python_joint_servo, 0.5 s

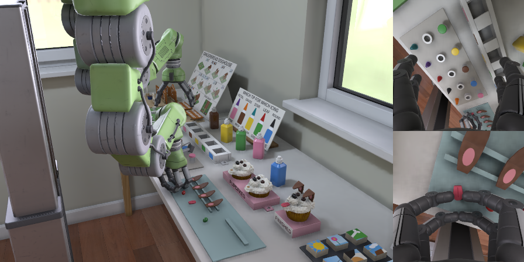R joints -61 -10 45 58 142 114 -91, 279 157 -3, 0 0 -100, 40 -92 0, 10, tips 18 -13 130, 18 13 130, -18 6 130, -18 -6 130. L joints 46 2 68 39 126 140 -129, 415 539 167, 0 0 -100, 86 -50 0, 126, tips 18 74 147, 18 -74 147, -18 -74 147, -18 74 147. Torso joints 787. Base. Camera -33 -890 639, 33 87 -37, 93 -36 -2
right.servo_j([-1.060, -0.173, 0.789, 1.015, 2.482, 1.997, -1.580])
right.gripper.move(0.010)
right.move_thumb(0.018, -0.013, 0.130)
right.move_index(0.018, 0.013, 0.130)
right.move_middle(-0.018, 0.006, 0.130)
right.move_ring(-0.018, -0.006, 0.130)
left.servo_j([0.796, 0.032, 1.182, 0.686, 2.207, 2.436, -2.260])
left.gripper.move(0.126)
left.move_thumb(0.018, 0.074, 0.147)
left.move_index(0.018, -0.074, 0.147)
left.move_middle(-0.018, -0.074, 0.147)
left.move_ring(-0.018, 0.074, 0.147)
torso.move(0.787)
base.move(0.000, 0.000, 0.000)

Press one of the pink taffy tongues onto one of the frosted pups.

right.servo_j([-1.054, -0.188, 0.826, 1.025, 2.455, 2.046, -1.608])
right.gripper.move(0.000)
right.move_thumb(0.018, -0.011, 0.129)
right.move_index(0.018, 0.009, 0.128)
right.move_middle(-0.018, 0.004, 0.128)
right.move_ring(-0.018, -0.004, 0.128)
